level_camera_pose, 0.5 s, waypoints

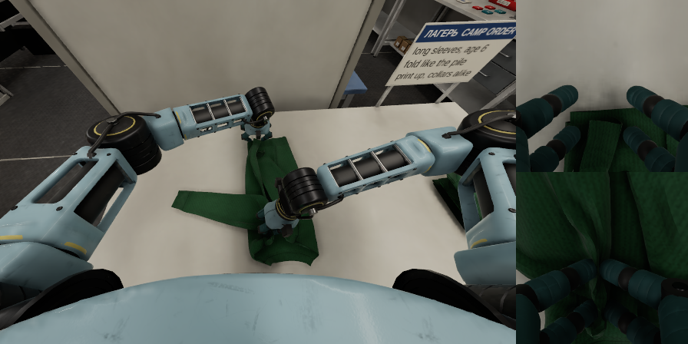R 37 501 136, -21 98 -2, 97 21 10, 0, tips 19 -10 129, 19 6 128, -19 7 128, -19 -9 129. L -8 487 482, -5 91 42, 99 1 10, 36, tips 19 26 131, 19 -26 131, -19 -26 131, -19 26 131. Base. Head 0 57. Camera 528, 0 84 54, 100 0 0
R509625284479598498597521510000t500500500i500500500m500500500r500500500 L498622371495591542599501510036t500500500i500500500m500500500r500500500 B500500500 E500500

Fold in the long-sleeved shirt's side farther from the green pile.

Rt500519490i500473482m500472482r500529481 L498624371495591542599501510029t500496499i500507499m500506499r500494499
